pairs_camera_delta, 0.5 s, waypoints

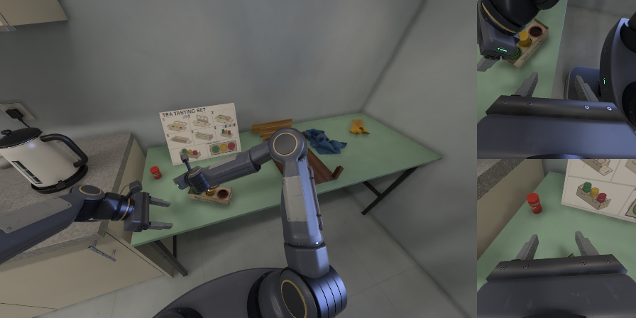R -257 79 742, -56 2 83, 72 -47 50, 75. L -245 191 546, 62 37 69, 37 64 -67, 75. Camera 671, 0 -73 -69

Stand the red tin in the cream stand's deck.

R: position x=-153 y=-38 z=+42 rotation rx=+0.5 ry=-4.9 rz=-3.6 | L: position x=+0 y=+0 z=+0
